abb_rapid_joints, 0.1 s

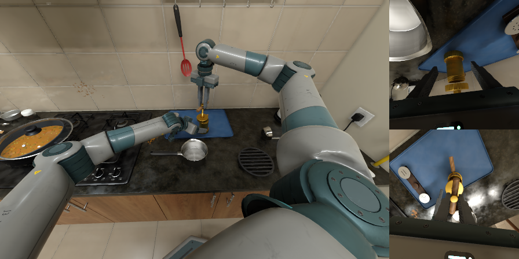R joints 97 59 -85 95 -86 99 107, 609 -419 218, 1 1 -100, -94 -35 -1, 21. L joints 77 -9 -96 76 -121 36 -154, 598 -383 78, 24 -73 -64, 95 32 0, 92. Torso joints 734. Head -33 43. Camera 126 -49 604, 61 -40 -69, -55 -84 0
T_ROB_R: MoveAbsJ [96.5,59.0,-85.3,95.4,-85.9,99.3,106.5], vmax, fine, tool0;
T_ROB_R: g_MoveTo 21.4;
T_ROB_L: MoveAbsJ [77.1,-9.3,-95.7,75.6,-121.2,35.9,-154.3], vmax, fine, tool0;
T_ROB_L: g_MoveTo 92.0;
Set_torso [733.7];
Set_head [-33.3,43.1];

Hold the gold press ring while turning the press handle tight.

T_ROB_R: MoveAbsJ [96.6,59.0,-85.3,95.4,-85.8,99.3,106.5], vmax, fine, tool0;
T_ROB_R: g_MoveTo 0.1;
T_ROB_L: MoveAbsJ [77.1,-9.3,-95.7,75.6,-121.3,35.9,-154.2], vmax, fine, tool0;
